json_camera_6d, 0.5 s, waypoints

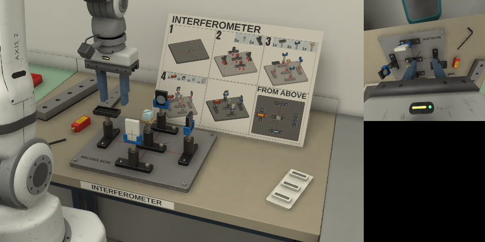R -155 -54 1096, -1 87 50, -93 -18 31, 42. Base. Camera 670, 1 -87 -50
{"arm": {"position": [-0.155, -0.054, 1.096], "rotation": [-0.358, 0.463, -0.811, -0.934, -0.183, 0.308], "gripper": 0.042}, "base": [0.000, 0.000, 0.000]}

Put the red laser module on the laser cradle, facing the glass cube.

{"arm": {"position": [-0.258, -0.070, 1.234], "rotation": [-0.450, 0.443, -0.775, -0.893, -0.236, 0.384], "gripper": 0.035}, "base": [0.000, 0.000, 0.000]}
